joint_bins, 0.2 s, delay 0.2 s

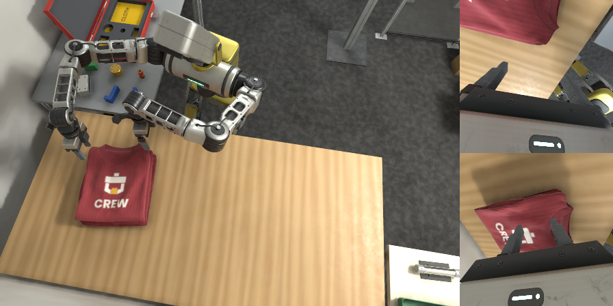R joints 112 51 -106 83 -78 81 96, 536 -292 969, 19 9 -98, -89 -41 -21, 55. L joints 108 -1 -82 85 -77 101 22, 375 -75 1023, 8 4 -100, -91 -41 -9, 110. Torso joints 328. Base. Camera 694 425 2104, -33 -15 -93, -44 90 1

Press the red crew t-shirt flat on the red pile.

128 129 128 127 128 129 126 136 128 128 128 128 128 128 128 254 128 128 128 128
